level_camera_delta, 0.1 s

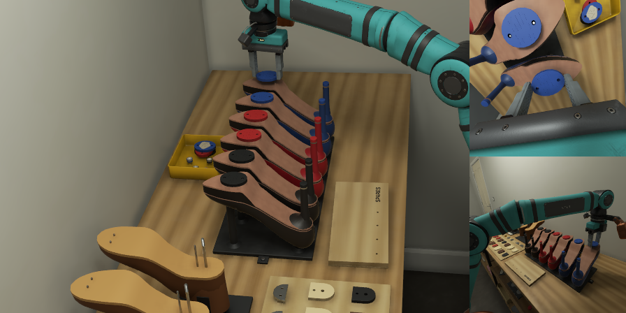R 6 956 1837, 0 100 0, -92 0 38, 58. Base. Camera 1174, -5 55 83, 100 8 0

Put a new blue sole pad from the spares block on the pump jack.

R500503500500500500490 B500500500
